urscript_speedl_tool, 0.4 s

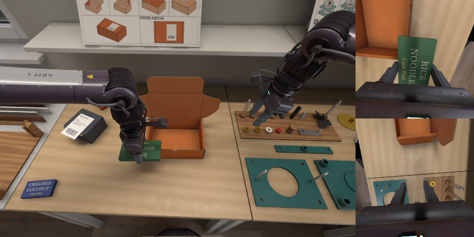R 258 436 357, -21 98 2, 3 -1 100, 40. L -129 533 288, 0 100 -1, 0 -1 -100, 74. Base. Head 0 51. Camera 648, 0 78 63, 100 0 0

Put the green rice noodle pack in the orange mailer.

speedl(in_tool([-0.001, 0.000, 0.000, 0.00, 0.00, 0.00]), a=5) # right
rq_move(161) # right
speedl(in_tool([0.204, -0.158, 0.001, 0.01, -0.01, 0.02]), a=5) # left
rq_move(89) # left
set_base([0.000, 0.000, 0.000])
set_head([0.00, 0.00])
